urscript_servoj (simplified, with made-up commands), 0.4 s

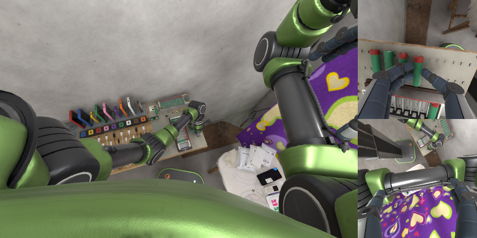R joints -3 76 130 -2 114 2, 272 -207 1622, 0 0 -100, 100 0 0, 126, tips 0 -75 146, 12 74 147, -12 74 147. L joints -31 16 61 27 -96 55, 445 -41 880, 11 5 -99, -89 -43 -12, 13, tips 0 16 145, 12 -15 146, -12 -14 147. Torso joints 831. Base. Head 10 66. Camera 94 9 1814, 40 7 -91, 17 -99 0
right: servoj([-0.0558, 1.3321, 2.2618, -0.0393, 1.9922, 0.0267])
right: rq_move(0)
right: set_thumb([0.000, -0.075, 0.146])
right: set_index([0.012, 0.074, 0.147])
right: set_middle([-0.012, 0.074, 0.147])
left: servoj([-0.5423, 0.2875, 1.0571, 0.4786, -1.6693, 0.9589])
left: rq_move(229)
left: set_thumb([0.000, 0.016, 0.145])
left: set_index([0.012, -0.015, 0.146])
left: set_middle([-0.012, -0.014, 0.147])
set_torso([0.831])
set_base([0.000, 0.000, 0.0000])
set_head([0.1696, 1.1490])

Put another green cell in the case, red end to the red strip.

right: servoj([-0.0575, 1.3323, 2.2622, -0.0402, 1.9918, 0.0278])
left: servoj([-0.4422, 0.1488, 1.3393, 0.3982, -1.7965, 0.9193])
left: rq_move(255)
left: set_thumb([0.000, 0.008, 0.142])
left: set_index([0.012, -0.009, 0.144])
left: set_middle([-0.012, -0.007, 0.145])
set_base([0.000, 0.000, -0.0001])
set_head([0.1679, 1.1474])
